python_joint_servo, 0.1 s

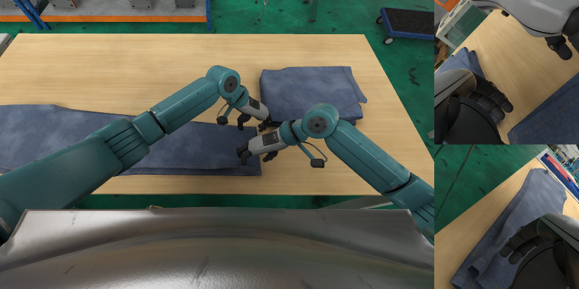R joints 19 39 -39 114 68 -71 -48, 328 -119 53, 0 4 -100, 0 100 4, 50, tips 15 15 125, 21 79 125, 4 80 125. L joints 50 -4 -58 63 59 -65 -43, 442 -116 53, 0 1 -100, 0 100 1, 50, tips 15 -14 124, 21 -79 125, 4 -79 125. Torso joints 378. Base. Head 0 63. Camera 108 0 594, 45 0 -89, 0 -100 0
right.servo_j([0.339, 0.673, -0.676, 1.985, 1.189, -1.237, -0.838])
right.gripper.move(0.050)
right.move_thumb(0.015, 0.015, 0.125)
right.move_index(0.021, 0.079, 0.125)
right.move_middle(0.004, 0.080, 0.125)
left.servo_j([0.866, -0.069, -1.012, 1.097, 1.029, -1.131, -0.747])
left.gripper.move(0.050)
left.move_thumb(0.015, -0.014, 0.124)
left.move_index(0.021, -0.079, 0.125)
left.move_middle(0.004, -0.079, 0.125)
torso.move(0.378)
base.move(0.000, 0.000, 0.000)
head.move(0.000, 1.108)

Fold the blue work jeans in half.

right.servo_j([0.308, 0.680, -0.666, 1.949, 1.215, -1.192, -0.905])
right.move_thumb(0.015, 0.015, 0.124)
left.servo_j([0.879, -0.084, -1.054, 1.034, 1.063, -1.077, -0.769])
